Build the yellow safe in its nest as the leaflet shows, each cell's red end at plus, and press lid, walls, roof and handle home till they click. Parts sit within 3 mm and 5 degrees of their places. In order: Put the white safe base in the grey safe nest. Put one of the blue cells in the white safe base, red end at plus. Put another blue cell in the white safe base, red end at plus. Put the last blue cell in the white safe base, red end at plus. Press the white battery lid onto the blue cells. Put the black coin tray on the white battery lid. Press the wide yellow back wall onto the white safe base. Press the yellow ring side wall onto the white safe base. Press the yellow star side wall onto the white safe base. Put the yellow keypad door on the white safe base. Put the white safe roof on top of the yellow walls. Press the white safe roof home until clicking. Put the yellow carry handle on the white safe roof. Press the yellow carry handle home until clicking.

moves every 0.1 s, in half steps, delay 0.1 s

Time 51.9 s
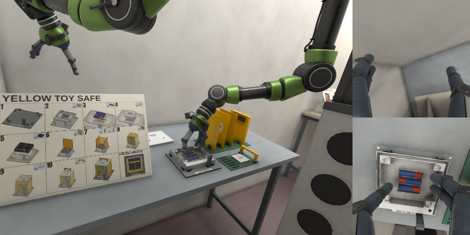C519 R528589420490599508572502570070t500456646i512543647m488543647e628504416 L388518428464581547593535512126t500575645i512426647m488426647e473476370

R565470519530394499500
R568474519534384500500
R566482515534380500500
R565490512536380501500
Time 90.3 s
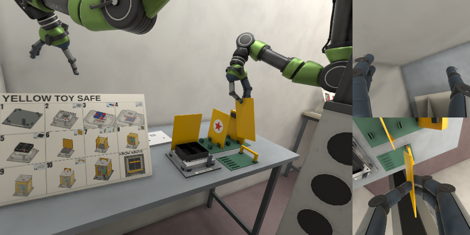C519 R575537438534592480591473532000t500495644i512509646m488508646e639502403 L388518428464581547593535512126t500575645i512426647m488426647e473476370

R371524440517468534500
R367534449524470535500
R372546458529474528500
R398554464528482520500
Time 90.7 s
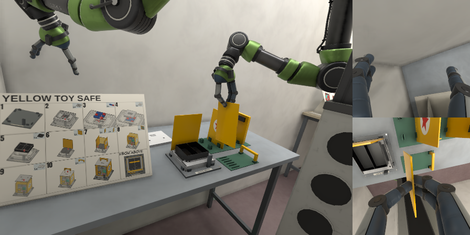C519 R555541429521598495588484545000t500495644i512508646m488508646e639503411 L388518428464581547593535512126t500575645i512426647m488426647e473476370

R436558472521490512500
R471548479511496508500
R493532490
Rt500528481i500475486
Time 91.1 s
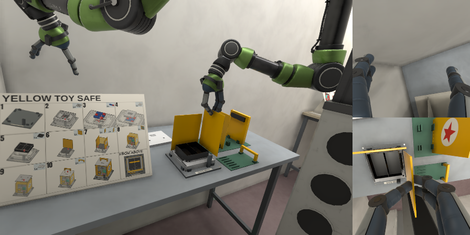C519 R543550424514599507586484549000t500495644i512509646m488508646e636504415 L388518428464581547593535512126t500575645i512426647m488426647e473476370

hold
hold
hold
hold
R500500503
